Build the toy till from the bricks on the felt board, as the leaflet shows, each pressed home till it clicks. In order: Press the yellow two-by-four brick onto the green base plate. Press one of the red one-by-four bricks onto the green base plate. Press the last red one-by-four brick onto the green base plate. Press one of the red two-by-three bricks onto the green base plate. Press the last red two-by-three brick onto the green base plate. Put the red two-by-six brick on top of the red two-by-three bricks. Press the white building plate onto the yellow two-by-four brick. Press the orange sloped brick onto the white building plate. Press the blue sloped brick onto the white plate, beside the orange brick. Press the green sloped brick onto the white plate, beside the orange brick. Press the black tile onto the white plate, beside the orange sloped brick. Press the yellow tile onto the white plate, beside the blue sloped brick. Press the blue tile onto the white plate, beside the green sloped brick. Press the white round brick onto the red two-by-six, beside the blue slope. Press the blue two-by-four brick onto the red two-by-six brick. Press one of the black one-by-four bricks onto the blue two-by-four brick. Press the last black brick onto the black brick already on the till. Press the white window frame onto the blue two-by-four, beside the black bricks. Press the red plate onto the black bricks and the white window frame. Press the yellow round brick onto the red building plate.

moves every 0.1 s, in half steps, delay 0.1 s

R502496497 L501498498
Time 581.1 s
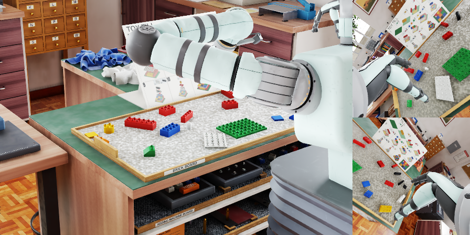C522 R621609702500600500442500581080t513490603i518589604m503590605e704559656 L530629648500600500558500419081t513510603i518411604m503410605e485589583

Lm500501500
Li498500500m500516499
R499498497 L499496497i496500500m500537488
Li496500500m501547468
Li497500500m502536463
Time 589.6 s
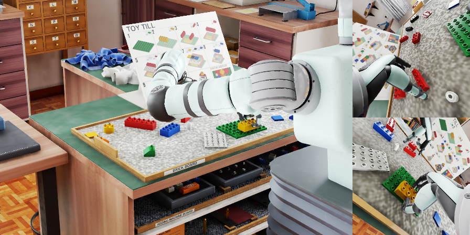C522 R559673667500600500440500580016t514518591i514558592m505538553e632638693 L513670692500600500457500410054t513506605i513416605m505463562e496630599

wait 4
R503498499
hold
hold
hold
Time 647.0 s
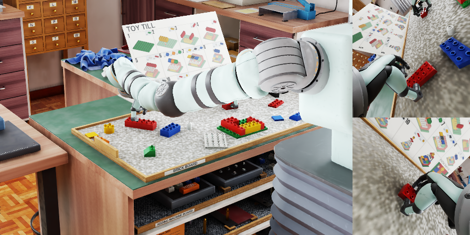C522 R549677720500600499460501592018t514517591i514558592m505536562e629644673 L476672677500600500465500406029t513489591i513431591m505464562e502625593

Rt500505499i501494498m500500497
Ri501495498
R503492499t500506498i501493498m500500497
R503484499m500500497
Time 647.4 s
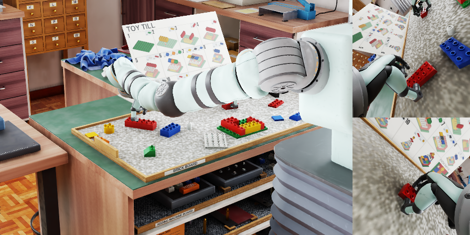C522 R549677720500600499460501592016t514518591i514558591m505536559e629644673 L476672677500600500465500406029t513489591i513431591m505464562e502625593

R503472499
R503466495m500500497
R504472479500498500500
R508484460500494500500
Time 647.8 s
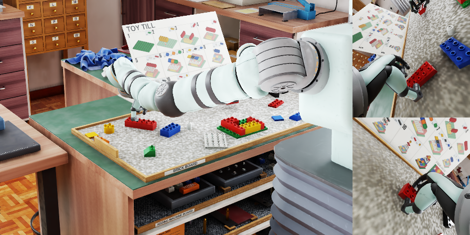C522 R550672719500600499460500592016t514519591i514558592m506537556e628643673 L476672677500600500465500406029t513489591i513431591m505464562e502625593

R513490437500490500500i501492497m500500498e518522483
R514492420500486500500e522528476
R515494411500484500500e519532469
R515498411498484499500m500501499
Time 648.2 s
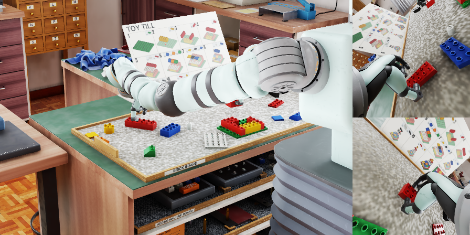C522 R552670704499600500452500588016t514519591i514558592m506537554e632648669 L476672677500600500465500406029t513489591i513431591m505464562e502625593

R515500418498486499500
R513498428500488500500e514518481
R510498445500490500500e511510493
R509502463498494499500e507506493
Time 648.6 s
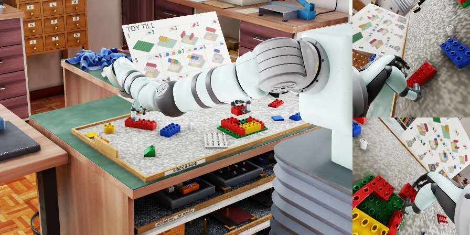C522 R554670688499600500444499583016t514519591i514558592m505538553e636655662 L476672677500600500465500406029t513489591i513431591m505464562e502625593

R505510480
R502516492500498500500
R501512498
hold
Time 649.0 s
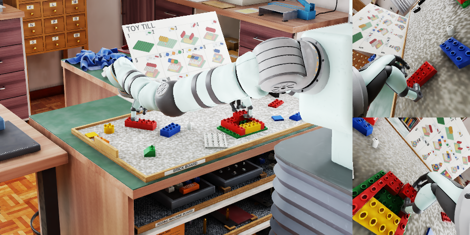C522 R555673684500600500442500581016t514519591i514558592m505538553e638656660 L476672677500600500465500406029t513489591i513431591m505464562e502625593

hold
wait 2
R503500495
R502502492
R501502494
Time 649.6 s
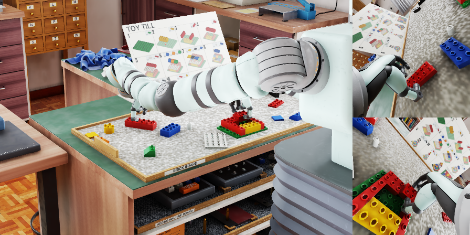C522 R555674683500600500442500581016t514519591i514558592m505538553e639657660 L476672677500600500465500406029t513489591i513431591m505464562e502625593

R502502497
R503502499
R503504499
hold
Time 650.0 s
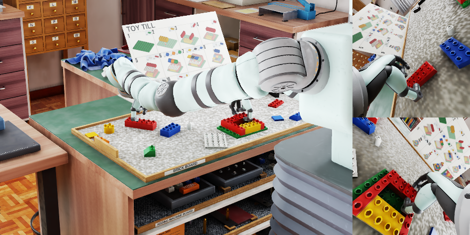C522 R555675683500600500442500581016t514519591i514558592m505538553e639657660 L476672677500600500465500406029t513489591i513431591m505464562e502625593

hold
R503498499t500504499i501494498
R503496499t500501500i500498500
Rt500499500i500501500 L503496499
R503496499t500498500
Rt500498500i500502500
R503492499t500497500i500502500
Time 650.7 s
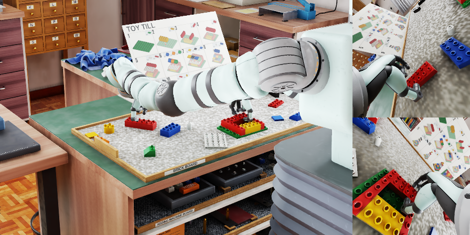C522 R555675683500600500442500581018t514518591i514560592m505538553e639657660 L476672677500600500465500406029t513489591i513431591m505464562e502625593

R503474499t499496500i499504500
R499460502t499497500i499504500m500500502e484488514
R488474519502500501500t499499500m500500505e484478530
R481494535m500498506e487476532
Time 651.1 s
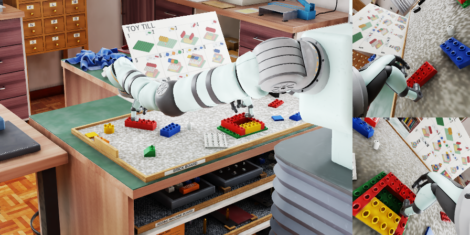C522 R555670683500600500442500581024t513514591i513563592m505538553e637656661 L476672677500600500465500406029t513489591i513431591m505464562e502625593

R487504525502500501500m500499506
R498508508m500500505
R503514499
R504518498
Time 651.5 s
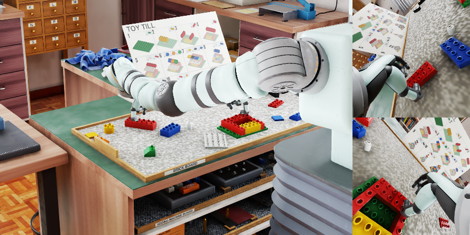C522 R552671688499600501442499581024t513514591i513565592m506536561e636653665 L476672677500600500465500406029t513489591i513431591m505464562e502625593

R504524498
R503528499t501498501
R502526501
R501522503t502496502
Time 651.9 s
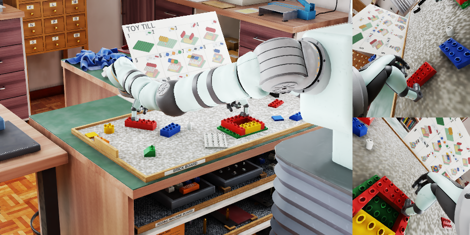C522 R552673688499600501442499581021t512517589i513565592m505537562e637653665 L476672676500600501465501406029t513489591i513431591m505464562e502624594

R501504506
R502486504t503495503
R502484501
hold
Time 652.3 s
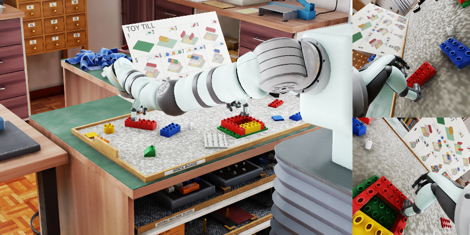C522 R552672689500600500442500581024t514513591i513565592m505537562e636653664 L476673677500600500465500406029t513489591i513431591m505464562e502624594

R506492494t499501499
Rt499502499
R501496498t499504499i500497500 L504498498t500498500i500503500
R500492500t500505500i501495500 L502512497t500495500i500505500
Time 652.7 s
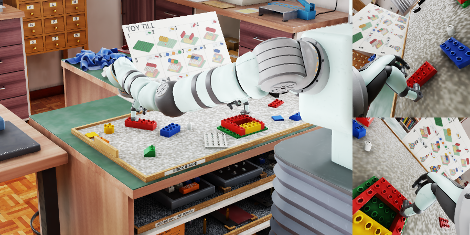C522 R552671688499600501442499581025t514513591i513565592m505537562e636653664 L476672677500600500465500406029t513489591i513431591m505464562e502625593

R504486500500498500500t500504500i501495500 L503522495i500505500
R523478505500490500500i500495500 L503518495t501496500i501505500
R543474510500482500500t500502500i500497500e543494526 L502510497t501497500i501505500
R567472517500470500500 L504502498i500505500
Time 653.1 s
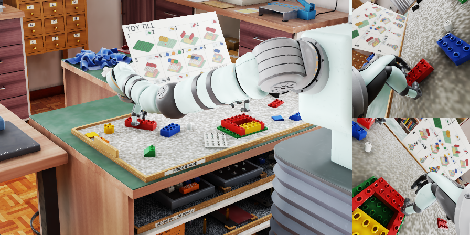C522 R555668689499600501438499578017t513518591i514559592m505537562e641653667 L476677676500600500465500406021t513485591i514437591m505464562e503626593

R584472523500462500500t501503500 Li500505500
R592472526500458500500t500500499i500498499 Lt500498500i500505500
R595474528498456499500t500502499i501495499m500500498 Lt499501500i500501500
R596474526498454499500t500500499i500499500m500500501 Lt500498499i501502499m500500499
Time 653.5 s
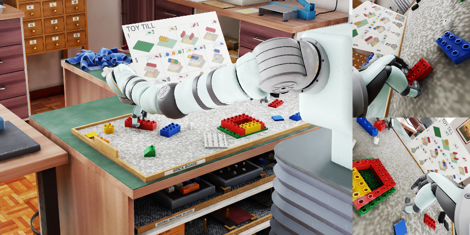C522 R571663693499600501420498560014t514520591i514557592m505537562e657650673 L476677676500600500465500406018t514483591i514442592m505464562e503626593

R592474526499456497500t500502499i500499499m499500500 Lt500495499i501504498m500500497
R586478525499460497500t500501500i499503500m500500501
R576484521498464499500e566472496 Lt501493498i501507498m500500497
R558490517500472500500t500500501 L502492497m500500497
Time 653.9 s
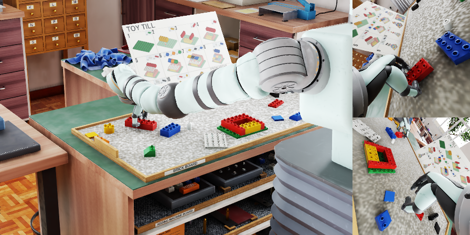C522 R591658699500600501405500531012t514521590i514556591m505537562e679641676 L476677676500600500465500406017t514482591i515442591m505464560e503626593

R539494510500482500500 L502484497
R518498504 L501474498m500500497
R506498501 L504466498500498500500
L523466497498492499500
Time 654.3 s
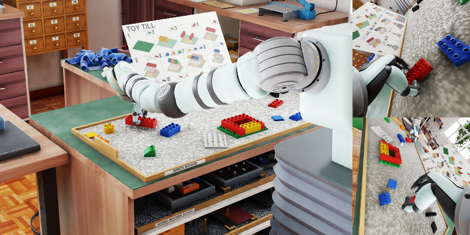C522 R600657702500600501401499517013t514521591i514558591m506537562e687639674 L476674677500600500465500406016t514481591i514442592m505464556e502625593

L545470499498484499500i501508497m500500498
R499496497500498500500 L571478499500474500500
L592486500500466500500
L600488501500464500500m500499499
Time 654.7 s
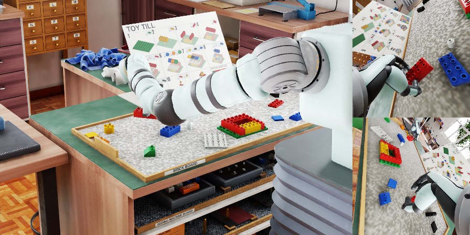C522 R600657702500600500401500516013t514521591i514558591m506537562e687638675 L485668677500600500477500403016t514481591i514442592m505464554e500630586

R501498498 L602488502501462498500
L604490503501462498500
L602490502501462498500e536534518
L602490502501462498500
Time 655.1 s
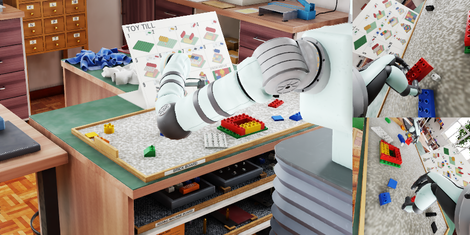C522 R600657702500600500401500516013t514521591i514558591m506537562e686638675 L511666678499600500509500400017t514481591i514442592m505463553e506638583

L602494502501462498500
L602496502500460500500
L601498503498462499500
L592500503500466500500e570522543
